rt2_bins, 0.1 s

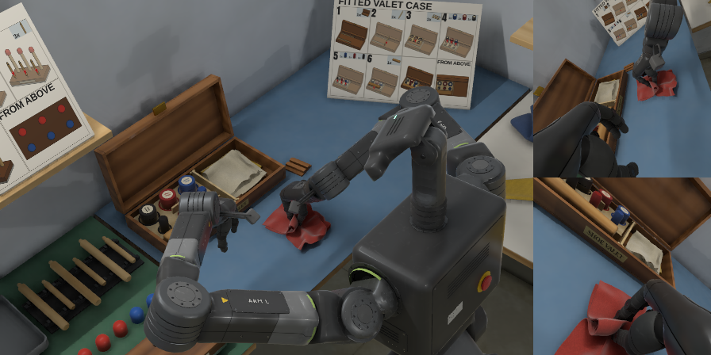R 458 -96 16, 1 -1 -100, 100 -4 1, 0, tips 14 34 125, 21 48 125, 7 48 125, -10 40 62, -21 39 56. L 430 158 183, 0 0 -100, -53 85 0, 43, tips 15 -18 124, 24 -76 125, 6 -76 125, -10 -40 66, -21 -40 59. Base. Camera -484 926 1496, 51 -51 -69, -73 -68 -5

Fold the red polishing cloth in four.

0 128 128 128 128 128 128 255 128 128 128 128 128 128 128 128 128 128 128 127 128 128 127 128 128 128 128 128 128 140 128 128 128 128 128 128 128 128 128 128 128 128 128 128 128 128 128 128
